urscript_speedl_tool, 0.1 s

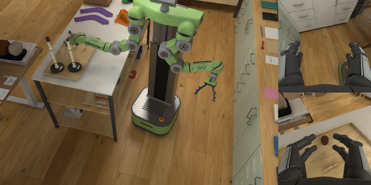R -638 1538 1852, -65 57 50, 61 0 79, 45, tips 18 -31 146, 18 30 146, -18 31 147, -18 -31 146. L 517 1526 1209, -37 64 -67, -86 3 50, 126, tips 18 74 147, 18 -74 147, -18 -74 147, -18 74 147. Base. Camera 1607, 1 78 63, 100 -1 0

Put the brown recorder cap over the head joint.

speedl(in_tool([0.004, 0.002, 0.089, 0.00, 0.00, 0.00]), a=5) # right
rq_move(164) # right
set_thumb([0.000, 0.000, 0.000]) # right
set_index([0.000, 0.000, 0.000]) # right
set_middle([0.000, 0.000, 0.000]) # right
set_ring([0.000, 0.000, 0.000]) # right
speedl(in_tool([0.000, 0.000, 0.000, 0.00, 0.00, 0.00]), a=5) # left
rq_move(0) # left
set_thumb([0.000, 0.000, 0.000]) # left
set_index([0.000, 0.000, 0.000]) # left
set_middle([0.000, 0.000, 0.000]) # left
set_ring([0.000, 0.000, 0.000]) # left
set_base([0.000, 0.000, 0.00])
